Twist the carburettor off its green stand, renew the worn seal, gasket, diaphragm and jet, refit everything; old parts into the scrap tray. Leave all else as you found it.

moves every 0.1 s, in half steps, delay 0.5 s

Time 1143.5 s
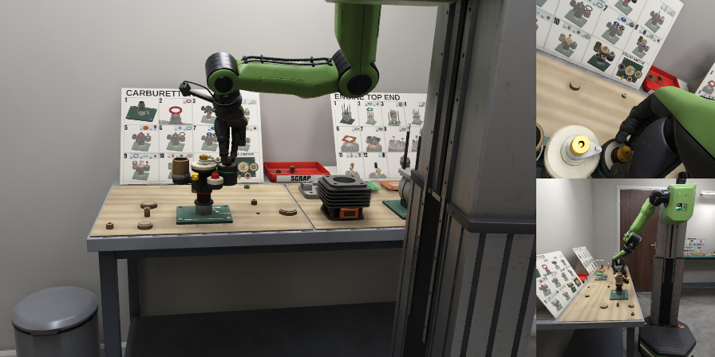C516 R478566529500600494509506599023t515528624i524566626m506566625r490540566e550511520

R501500499504408504500
R503500500501410501500
R501498499500414500500
R500498500499428499500
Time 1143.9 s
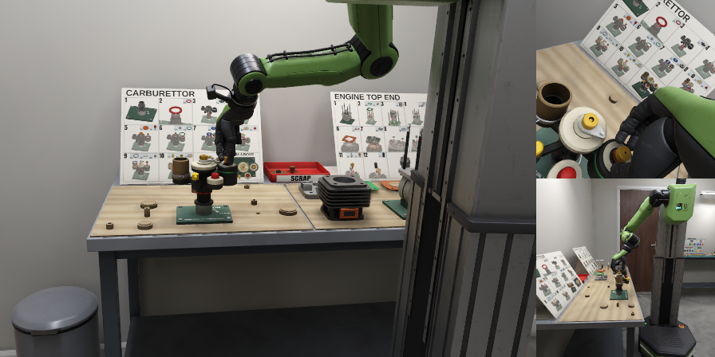C516 R478566529502600498448502585023t515528624i524566626m506566625r490540566e561497531

R500498500500448497500
R499498499500474500500
R500498497500492500500
hold
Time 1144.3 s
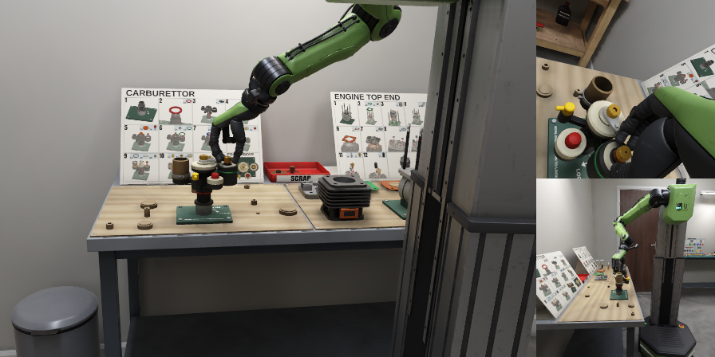C516 R479566529500600502405499533023t515528624i524566626m506566625r490540566e557474547

hold
hold
hold
Rt500504500i500494500m500495500
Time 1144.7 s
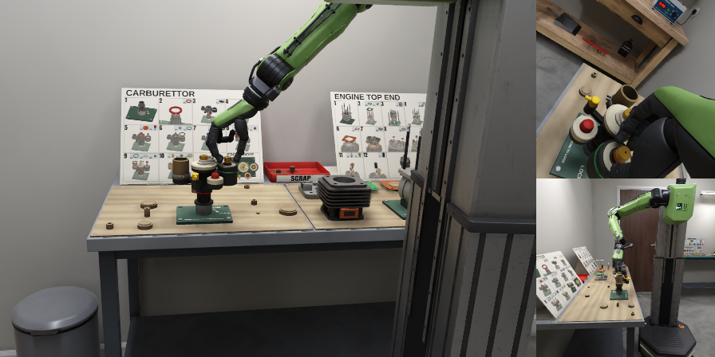C516 R479565528500600502400500500023t515528624i524566626m506566625r490540566e551467551

R500500500
Rt500504500i500494500m500495500
Rt500504500i500496500m500495500
Rt500504500m501500500
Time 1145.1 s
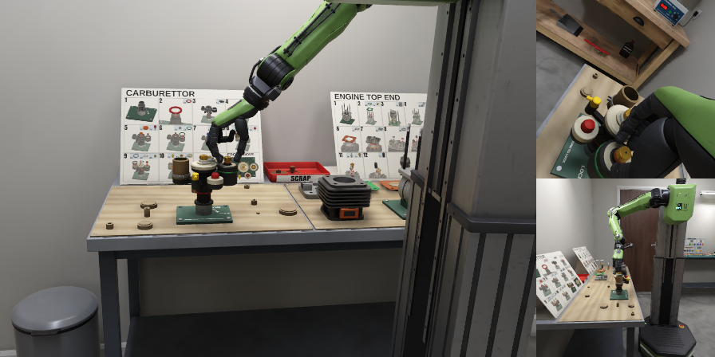C516 R479565528500600502400500500023t515528624i524566626m506566625r490540566e551466551

Rt500504500m500501499
Rt501507498i499495498m500495498
Rt501513495i498491497m499490496r500500497
Rt502517493i498489496m499488495
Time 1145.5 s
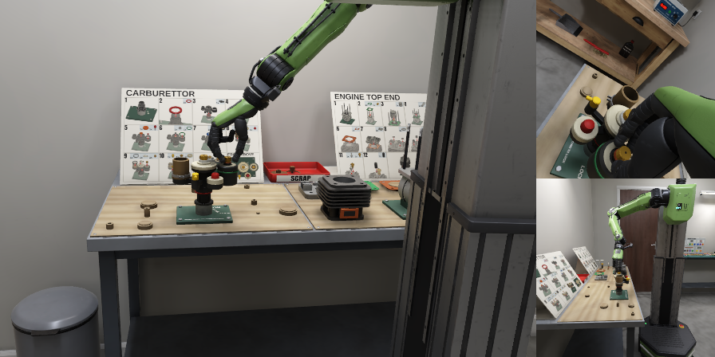C516 R479565529500600502400500500014t515532624i524560626m506561626r490540566e551466551

Rr500500497
R500500500499510501500t501517494m500489496r500500497
R499502501496526502500
R499502501496536502500r500500497
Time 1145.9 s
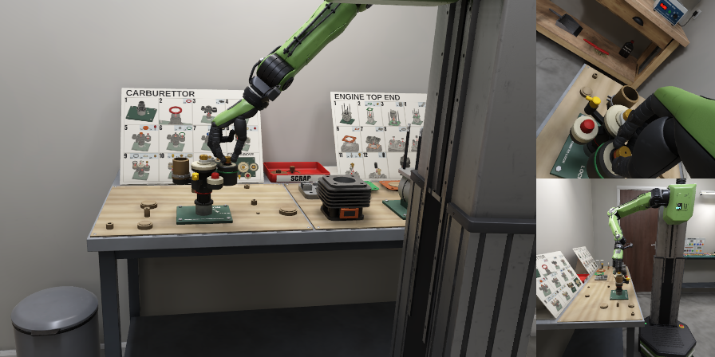C516 R479565529500600502400500500009t515535624i524557625m506560625r490540565e551467551

R499502501499538501500t503520492m499488495r500501497
R499502501500540500500t504521492i497492497m499487494
R499502501500540500500t506522491r500501498
R499502501500530500500t506521492r500501498
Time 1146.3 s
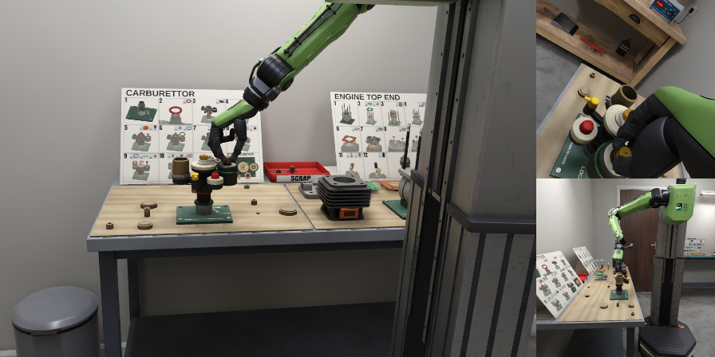C516 R478565528500600500401500513007t514535624i524554625m506560625r490540561e553469550

R500502503500516500500t507520492i498494497
Rt507519493i499494498r500501499
Rt507518494i499495498m500488495r500501499
hold
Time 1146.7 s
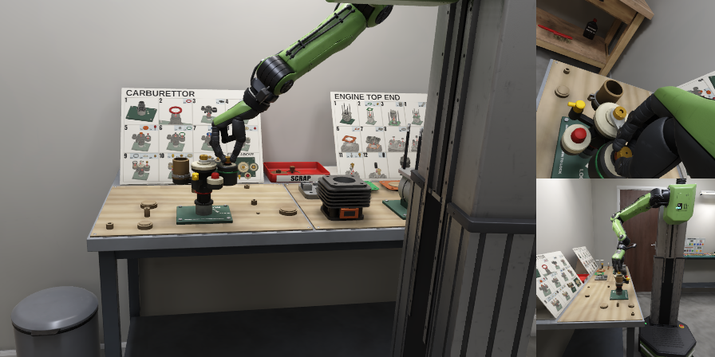C516 R478565528499600500407499538007t512535623i524554625m506560626r490541558e559478545

R500502503500508500500t507517494i499496498m499488495
R500504503500524500500t507516495i499497499m499490496
R500504503501536499500t507515495i499498499m499489495
R500502503500540497500
R500504503499540499500
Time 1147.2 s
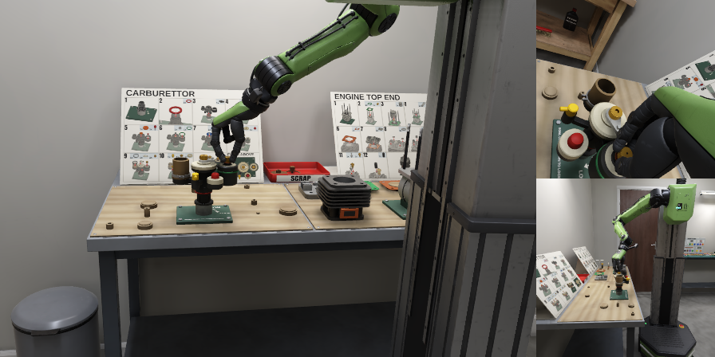C516 R478565528499600500410499544007t513535624i524553625m507560626r490543556e560480543

R502502504497540497500t502516494i499498499m499487494
R503502503500532497500t499517493i499497499m499485493
Rt498517493i499496499m499484493
Rt497517493i498493497
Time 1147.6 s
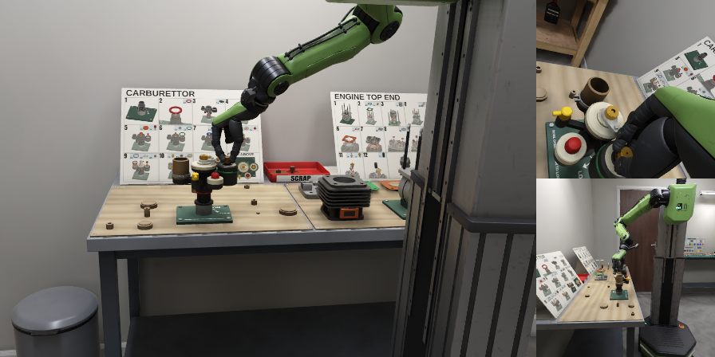C516 R478566528500600500420499560006t516536624i524552624m507561626r490543556e562488538

hold
Rt496515494m498486494
Rt498508497i500497499m499493497
Rt500501500i501500500m501500500
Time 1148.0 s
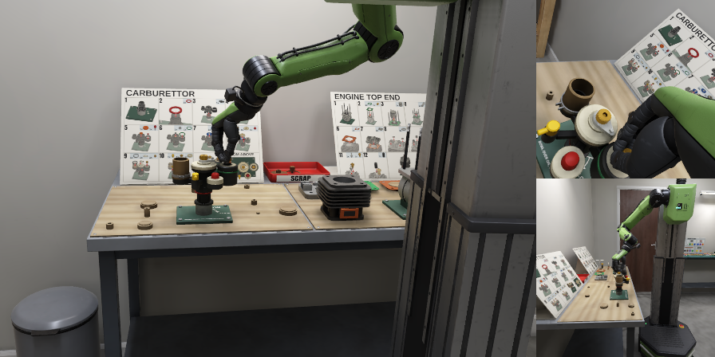C516 R477566528501600499437501578001t520539623i523551624m507560625r490543556e561496532

Rt500499500i500502500m500502500
Rt500498500i500503500m500502500
R506502503500500500500t499496500i500504500m500503500
Rt498492501i500510501m500505500r500499503
Rt495490501i500512501m499504499r500499505
R501500501t496494501i500512501m499501499r500499505
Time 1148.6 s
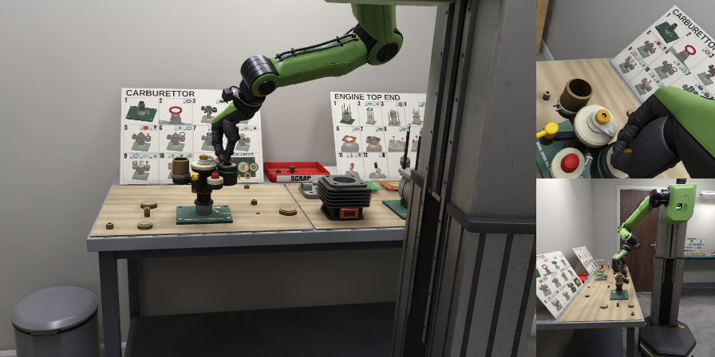C516 R477566528501600499437501578003t521538623i523551624m508561626r490543556e561496532

Rt497497501i500505501m499499500r500499506
Ri501500500r500499505
R499500499t499500500r500499504
hold
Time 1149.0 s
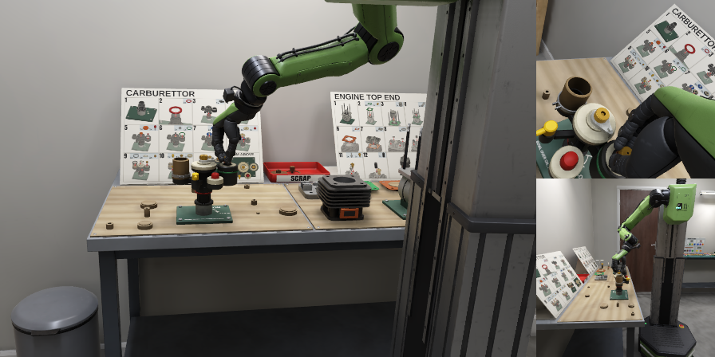C516 R478566528501600499438501578016t520532624i523560624m508566626r490542557e561495532

Rr500500501
hold
hold
hold
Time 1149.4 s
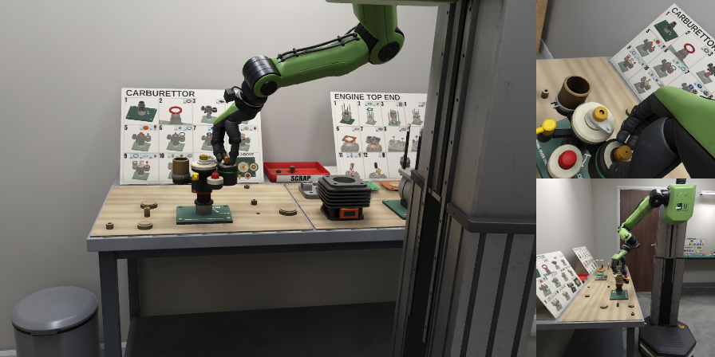C516 R478566528501600499438501578024t516528625i524567625m507566626r490541564e561495532

R500500500
R501500501
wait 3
R500498500501478501500
R501498501503452503500
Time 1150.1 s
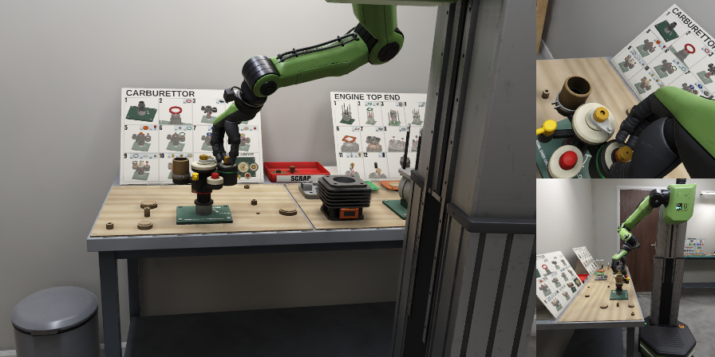C516 R478566529501600499438501578023t516528624i524566625m507566626r490540566e561495533

R503498503503430503500
R503498500500420500500
R501498499499430499500
R500498497499448499500
R500498497499472499500
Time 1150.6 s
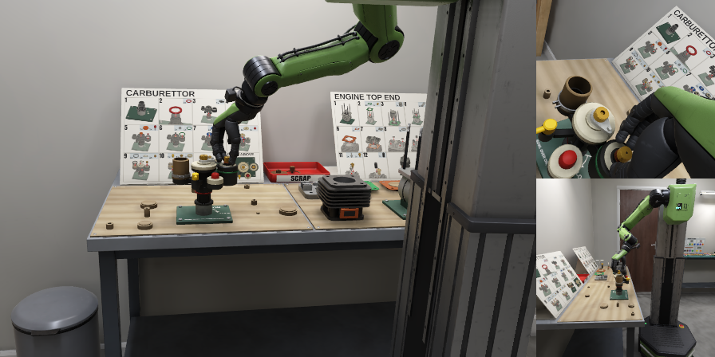C516 R478566529500600500429500570023t516528624i524566625m507566626r490540566e562489537

hold
hold
R500500500500500500500
hold
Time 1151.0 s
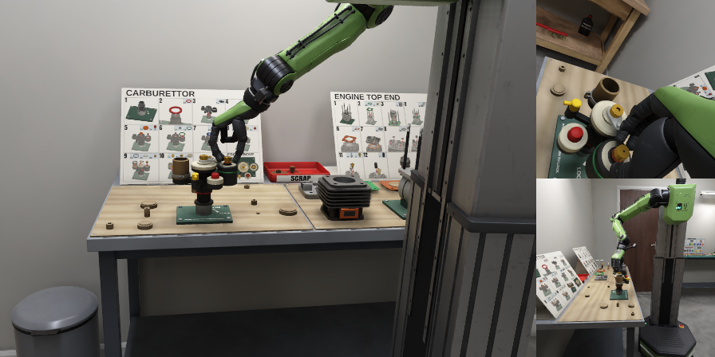C516 R479565529500600501403500524023t516528624i524566625m507566626r490540566e555471549

Rt499504500i500497501m500495500
Rt499505500i500491501m500494500
Ri500495500m500494500
Rt500505500i499494499m500495499
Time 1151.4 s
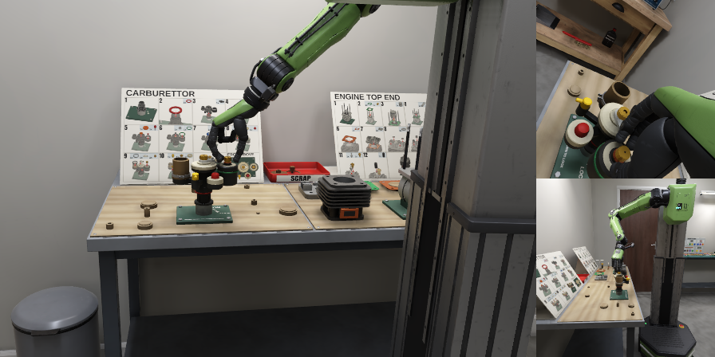C516 R479565529500600500401500517023t516528624i524566625m507566626r490540566e554469550

Rt500501500m500498499
Rt501507498i499494499m499495498r500500499
Rt502516494i498490497m499491496r500500497
Rt502519493i498489496m499490495
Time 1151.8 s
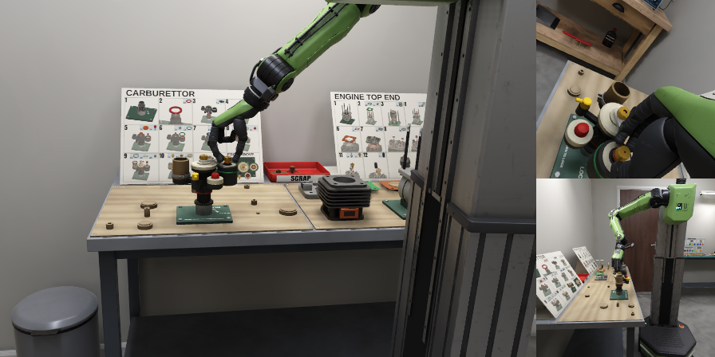C516 R479565529500600500401500516015t515532624i524561626m507561626r490540566e554469550

R500498500500502500500i498489496m499490495r500500497
R499500499500516500500r500500497
R499502499500530503500i498489496m500490496
R500502497500536503500t502518493r500500497
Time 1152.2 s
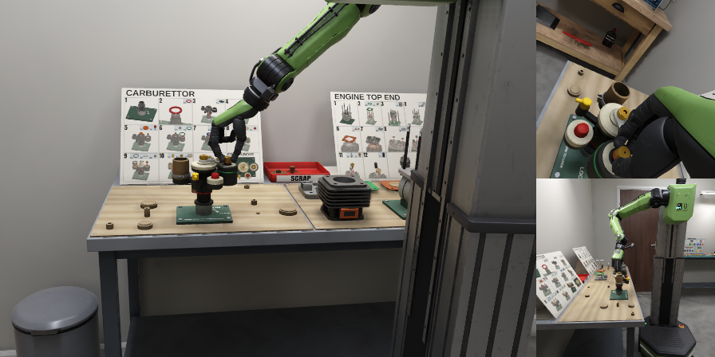C516 R478565529500600500401500516009t515535624i524558626m506559625r490540565e554469550

R499502499500538500500t504521492
R499502499500538500500t505522491i497489496m499489495r500501497
R499502499500536500500t506524491m499488495
R499502499500522500500t507522492r500501498
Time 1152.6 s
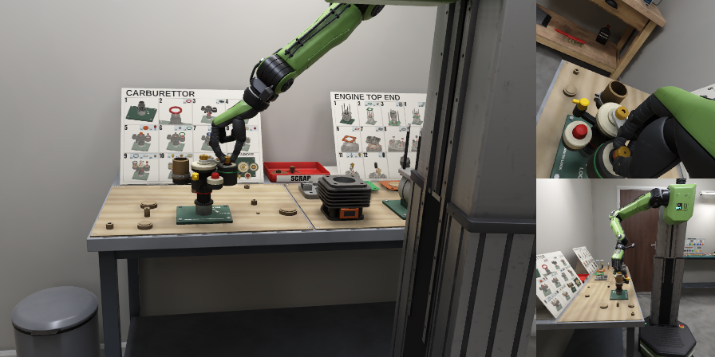C516 R478565529500600500404500528008t514535624i524556625m506558625r490540561e557473547

R500502500500508500500t508520493i498492497m500489495r500501499
R500502500t508518494i498493497m500491496r500501499
Rt508515495i498494498m500492497r500501499
R500502500500504500500t508513496i498495498m500493497
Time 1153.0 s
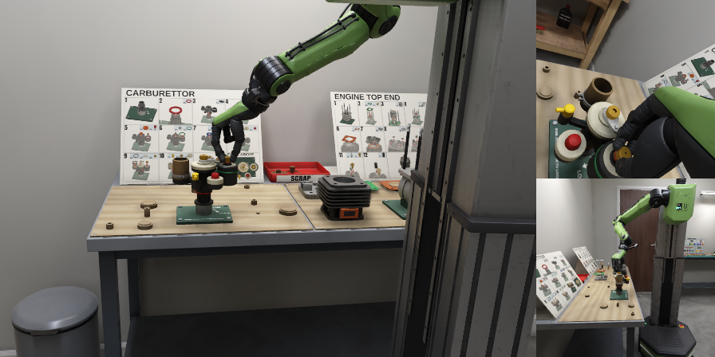C516 R478565528499600500415499553007t511535624i524555625m506559625r490541557e561484541

R500502500500516500500t509512496
R500502500499530499500i499495498
R500502500499538499500t507514496
R499502501500538497500t504518493i498493497m499489495
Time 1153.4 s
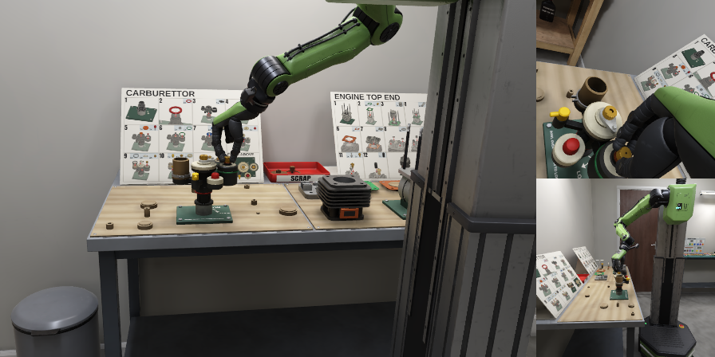C516 R478565528499600500417499556007t511535624i524555625m506559625r490543556e561485540

R499502501498538496500t502522492i498492497m499487494
R501502501497536497500m499486494
R501500501499522499500t501522491i498493497m499485493
R504500501500508500500t498518492m500487494
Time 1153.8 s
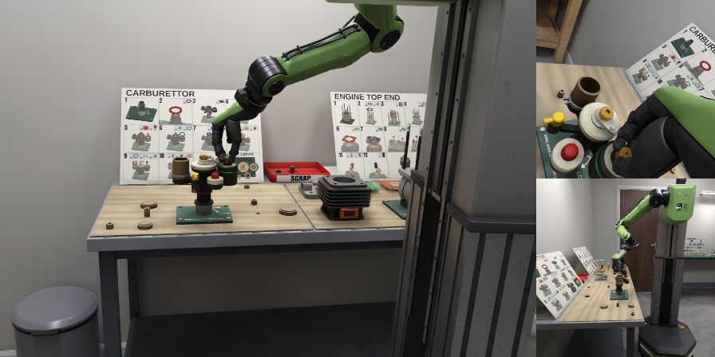C516 R478566528500600499430500571007t517535624i524554625m506560626r490543556e562492535

Rt496515494i499498499m500489495
Rt497511496i499497499m500490496
Rt496510496i500497499
Rt496505498i500501500m500494497r500499502
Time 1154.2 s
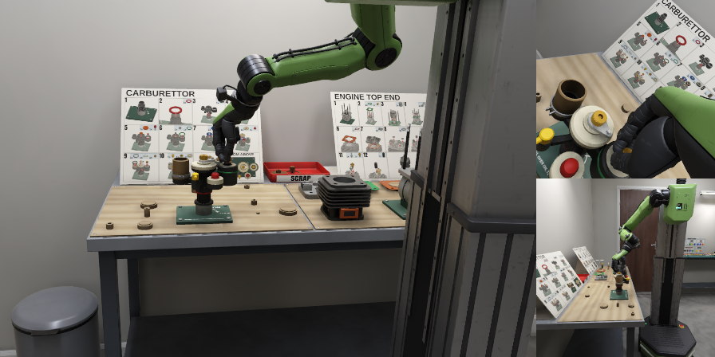C516 R477566528501600498448502586001t520539623i523550623m505560625r490543556e560499529

Rt495495500i501508501m501501499r500498506
Rt494489502i501513502m501505500r500499507
Rt494488502i501513501m500506500r500500507
Rt495490501i500507500m500505500r500499505
Rt499496500m500502500
Rt500499500
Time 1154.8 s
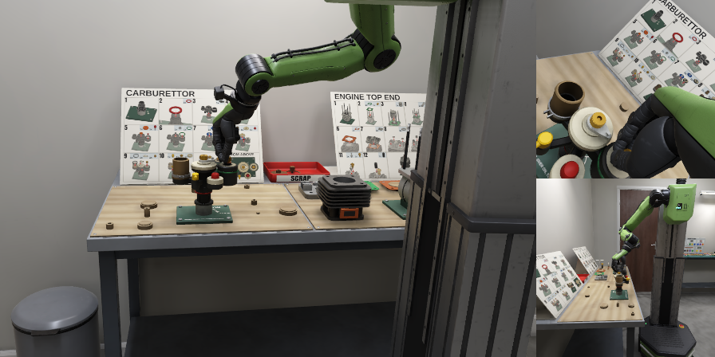C516 R477565528501600498449502586002t521540623i523553624m506560625r490542557e560499529

R499500499t501501500
R499500499
hold
hold
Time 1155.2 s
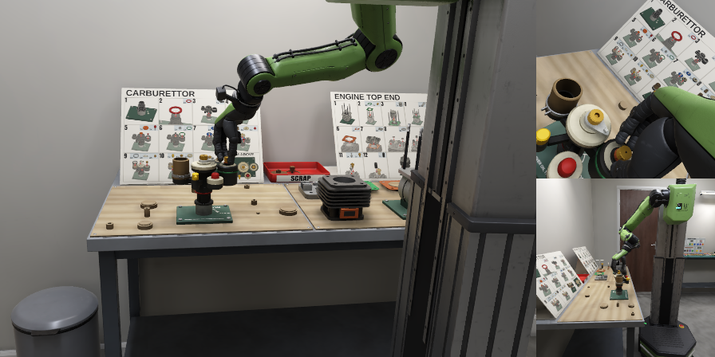C516 R478566529501600498449503586024t514527625i524566625m506567625r490541565e560499530

R501500501501482501500
R504498501503462503500
R504498501503444503500
R504498501503430503500
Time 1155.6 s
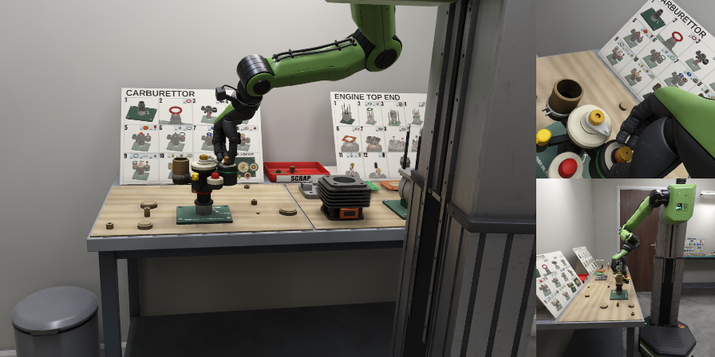C516 R478566528501600498449503586024t515527624i523566625m506567625r490540566e560499529

R503498503501426501500
R500498500499428499500
R500500497499442499500
R500500497499460499500
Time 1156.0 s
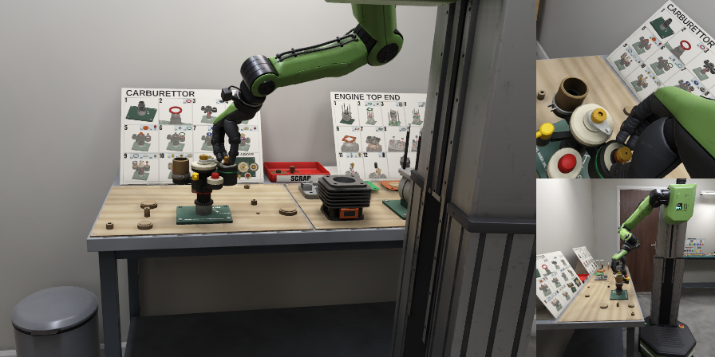C516 R478565529500600499433501574024t515527624i523566625m506567625r490540566e562491536

R499498499499480499500
R500498500500494500500
hold
hold
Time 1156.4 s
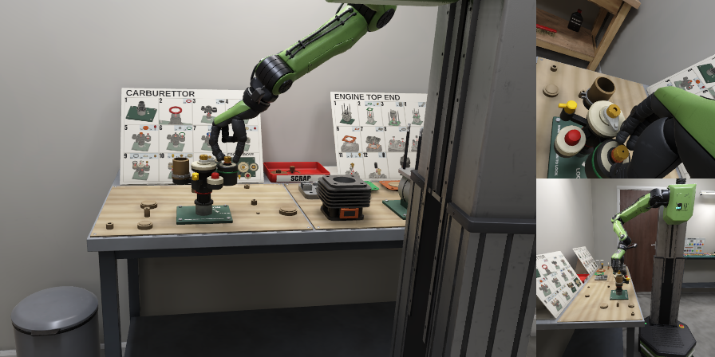C516 R479565529500600500404500529024t515527624i523566625m506567625r490540566e555472548

Rt500504500i500497500m500496500
Rt500505500i500492500m500495500
Rt500505500i500497501m500495500
Rt500505500i500496500m500495500
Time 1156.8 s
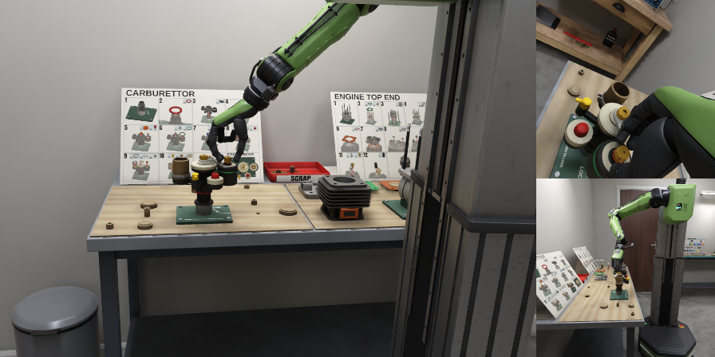C516 R479565529501600500401501516024t515527624i523566625m506567625r490540566e553469550

Rt500504500i500501500m500496500
Rt500507498i500495499m500497499
Rt501517494i499490497m499493496r500500497
Rt503526488i498486494m499488493
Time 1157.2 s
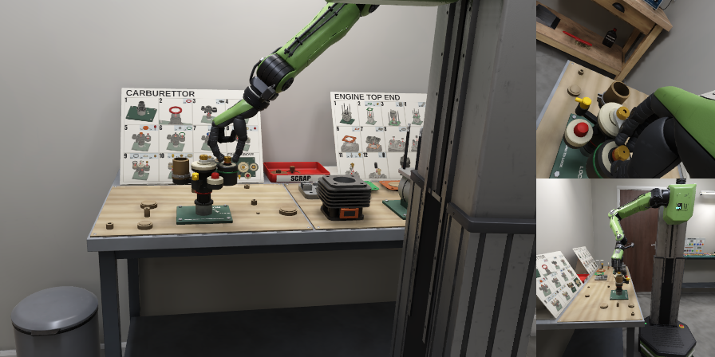C516 R479565529501600500401501516015t515532624i524561625m506562625r490540566e553469550

R500500500500502500500t502522491i498489496m499490495r500500497
R499500499500516500500t502516494i498492497m500493497r500500497
R500500497499532501500
R500500497499538501500t503519492i498491496m500492496r500500497
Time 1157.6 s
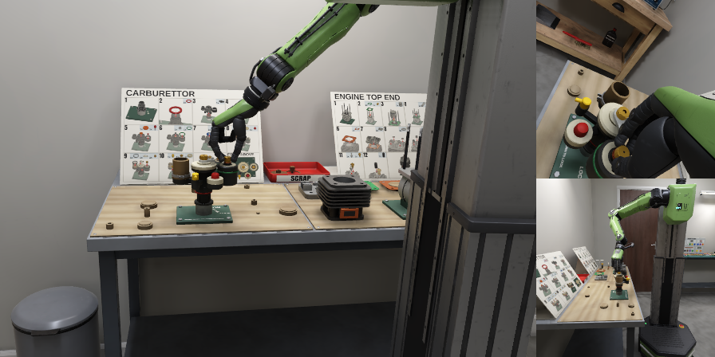C516 R479565529501600500401501516009t515535624i524559625m506559625r490540565e553469550

R499502499501538501500t504522491i497489496m500490495r500501497
R499502499500538500500t505523490i497489496m500489495
R500500500500536500500t507525489m500489495r500501498
R500500500500522500500i498489496m500488494r500501498
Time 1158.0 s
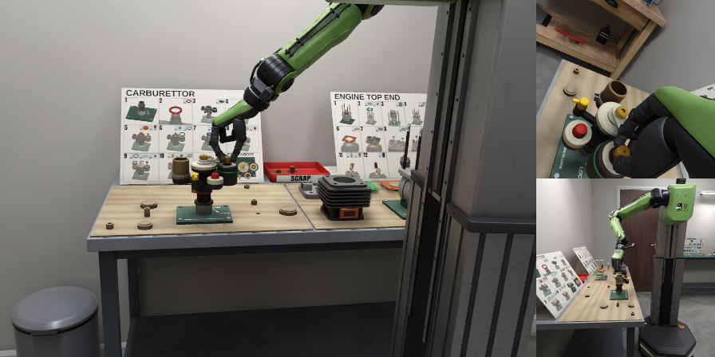C516 R479565529500600500404500528008t514536624i524559625m506559625r490540561e556473548

Rm499487494
hold
R500500500500500500500t510524490r500501499
R500500500500502500500
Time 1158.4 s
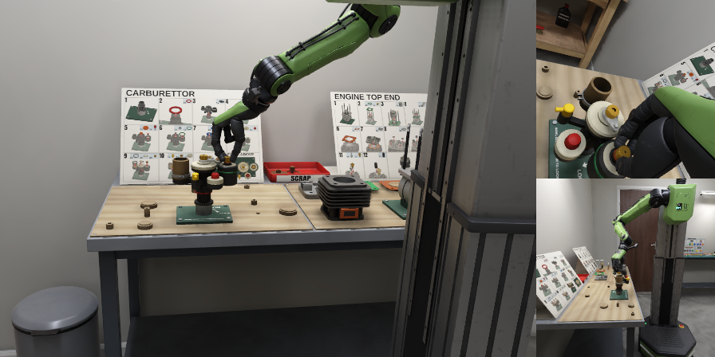C516 R478565529499600500416499554008t511536623i523558625m506560625r490541558e561483541

R500500500500516500500
R500500500499530499500
R500500500499538499500t511525489
R499502501499540499500
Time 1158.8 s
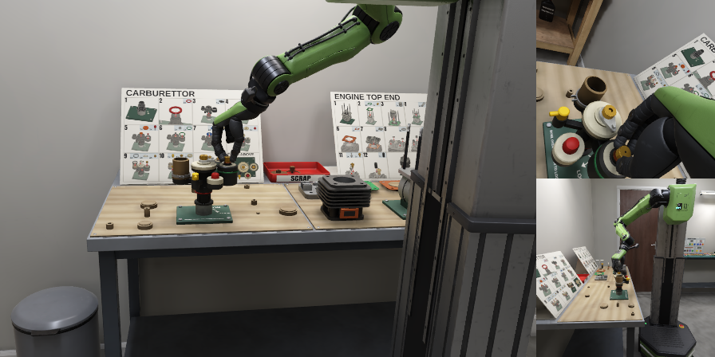C516 R478565529499600500418500557007t512536623i524557625m506560625r490542556e561484540

R499502501499538499500
R501500501497536497500t514524490
R501500501499524499500
hold
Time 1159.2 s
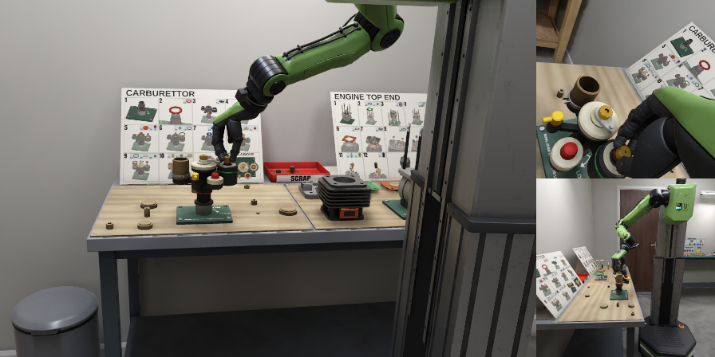C516 R478565529500600499430500571007t511536623i524556624m505560625r490543556e562491536

Rt515522491i497492497m500488494
hold
R501502501501502499500
R501502501499512499500t515521491
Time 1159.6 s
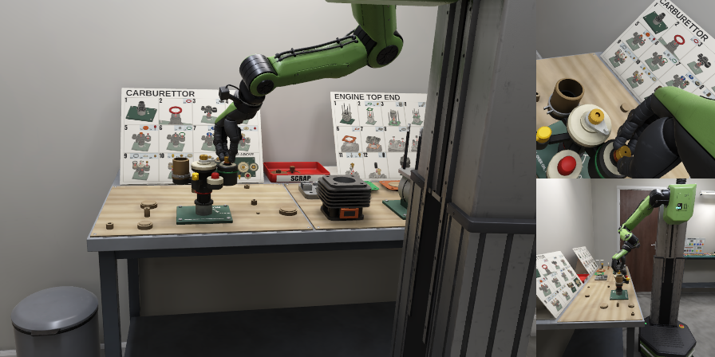C516 R478565529500600498449502586006t510536623i524556624m505560625r490543556e560498530

R501500501499522499500
R500500500499528499500i497489496m499489495
R499500499499526499500t514522491i497488495
R500502500499516499500
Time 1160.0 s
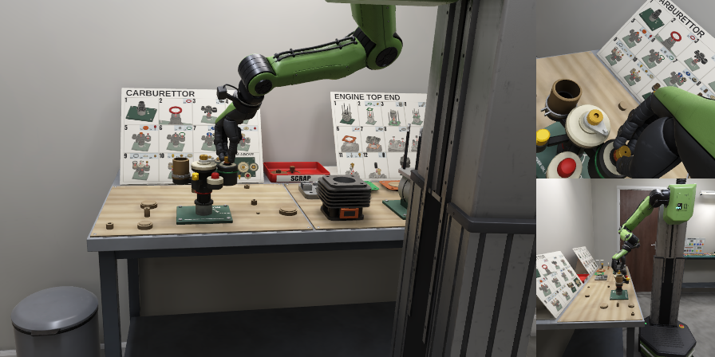C516 R478565529501600498450502586007t511536623i524557625m506559625r490543556e560499530

Rt506522490
Rt492516492
Rt491512495i498488496m501490496
Rt494510496i499489496
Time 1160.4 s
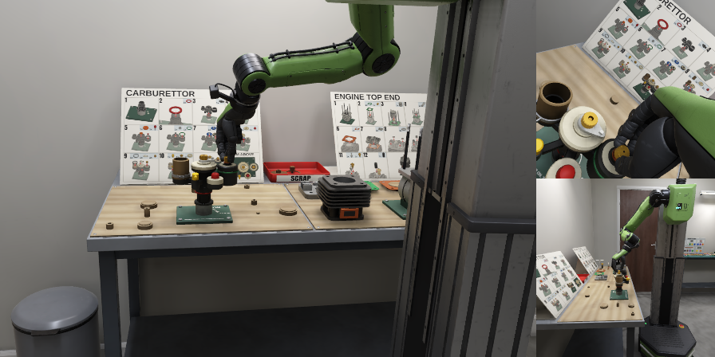C516 R478565529501600496466504594007t519536624i523558625m505559625r490543556e558503527

Rt493503499i500493497m501495497r500499502
R504500496t490488504i500502500m501503500r500498506
Rt489479506i500508501m501509501r500499507
Rt488476506i500508501m500510502r500500507
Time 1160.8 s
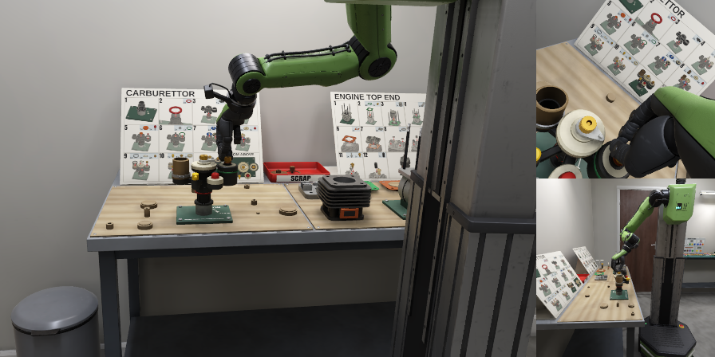C516 R478566529501600496468504595000t528549618i522556624m505556624r490543556e557504526

R507500495500500500500t485474506m500508501r500499505
Rt487484501m500503500
R500500500t496498500
Rt502504500m500499500
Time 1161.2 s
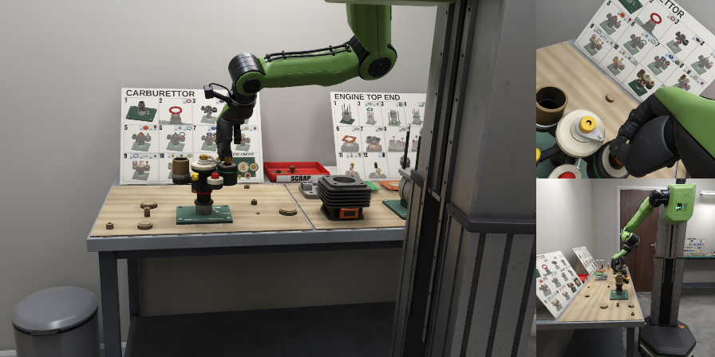C516 R477565529501600496468504595000t527548619i523560625m506560624r490541561e557504526

hold
hold
hold
hold
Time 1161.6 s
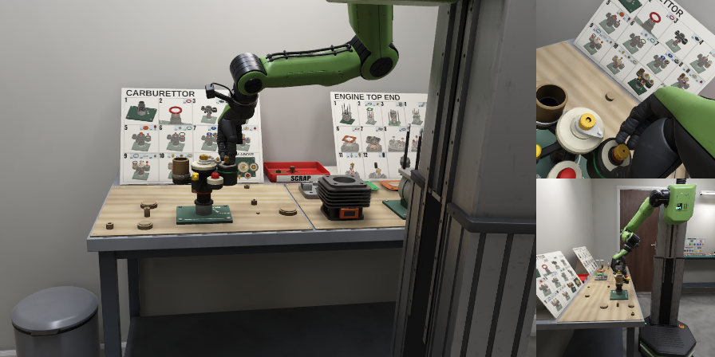C516 R479565529501600496469504595029t511522625i524565626m506567625r490540566e557504526

R500480500503500500500
R500460500506500503500
R500456500507502501500
R500462500507504501500
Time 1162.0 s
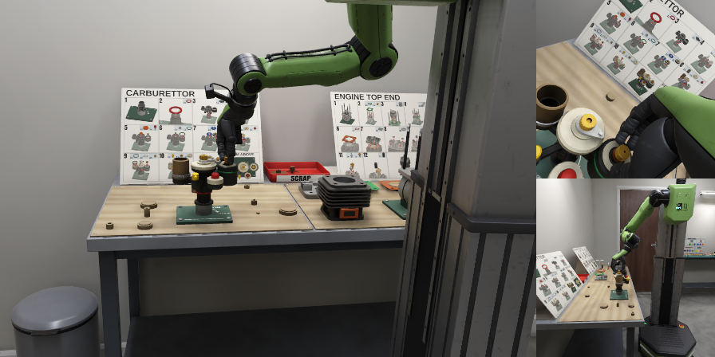C516 R478565529501600496468504595024t515527625i524566626m506566625r490540566e557504526

R497476500
hold
hold
R500500500
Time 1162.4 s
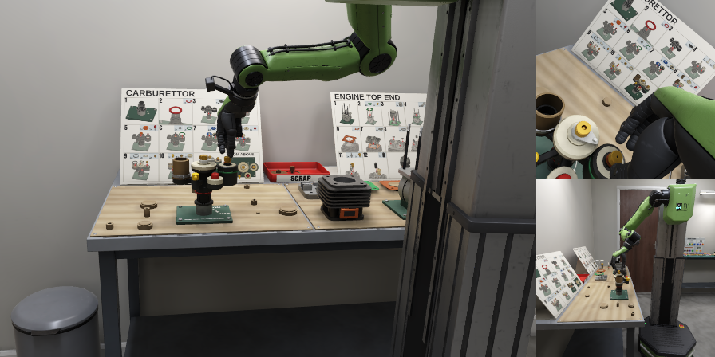C516 R478558529500600500469500595024t515527625i524566626m506566625r490540566e557501529

R503498500t500497500i500504500m500504500
R518490501503500500500t500488500i500512500m500512500
R534482501504500501500t500481500i500520500m500520500
R543476504506498503500t500475499i500525499m500524500
R545474504506498503500t500474499i500526499m500525500
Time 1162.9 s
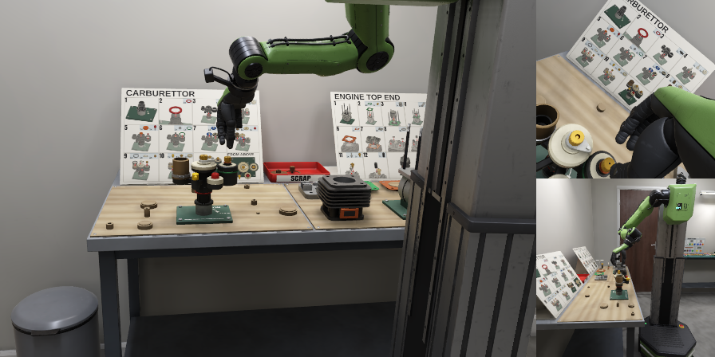C516 R478556529500600501470499595024t515527625i524566626m506566625r490540566e556500530

R541478503t500479498m500520500
R535482503503500503500i500510499
R521488501i500504499
hold
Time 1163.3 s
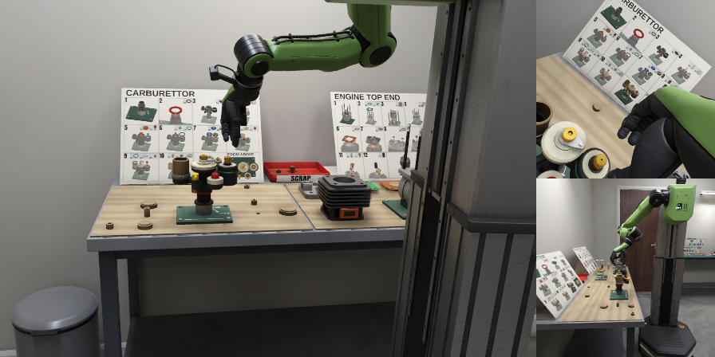C516 R483553530499600503470496595054t515513625i524581626m506582625r490540566e559492536

Rm500501500
hold
hold
hold
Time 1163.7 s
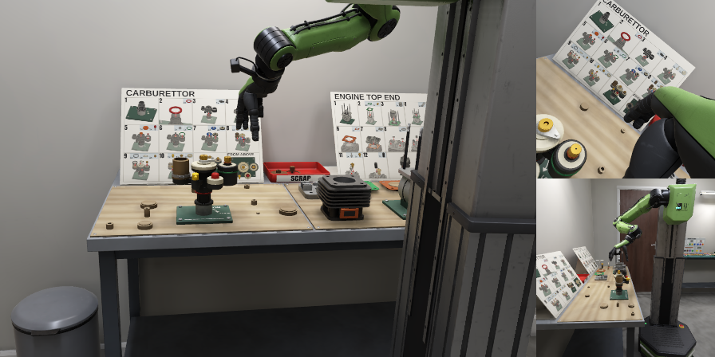C516 R492548531497600506469493595096t515489623i524605625m506605626r490540566e559479544

hold
hold
R500496500
R500482500e500484500
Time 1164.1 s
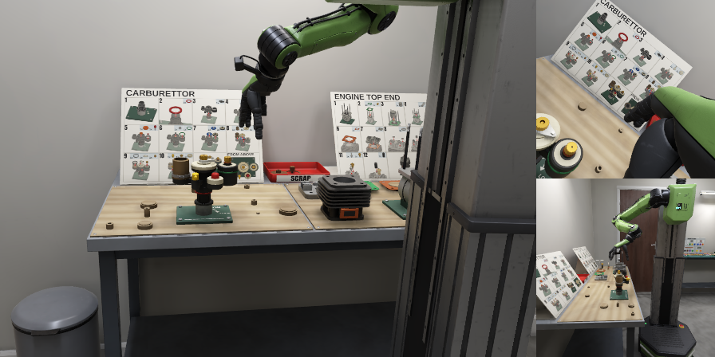C516 R492548531497600506469493595096t515488623i524604625m506606626r490540566e559479544

R500466500e501466499
R500454500e499454501
R500450500e497450503
R500452500e497454503
R500462500e503460497
R500478500e503476497
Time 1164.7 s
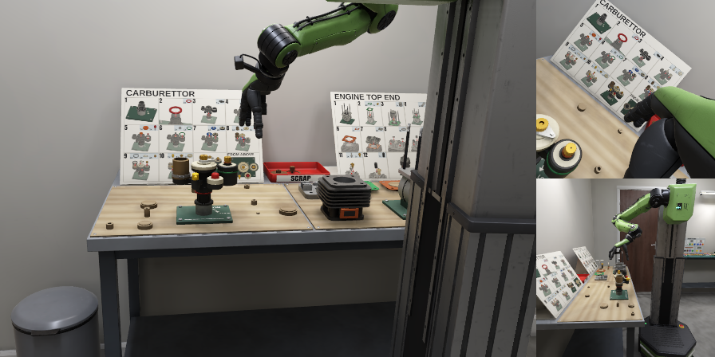C516 R492545531497600506469493595096t515488623i524604625m506606626r490540566e559475544

hold
hold
hold
hold
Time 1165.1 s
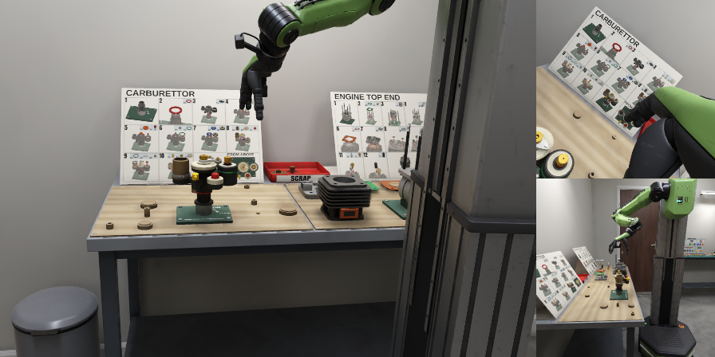C516 R492535530497600507469493595096t515488623i524604625m506606626r490540566e559465544

hold
hold
hold
hold
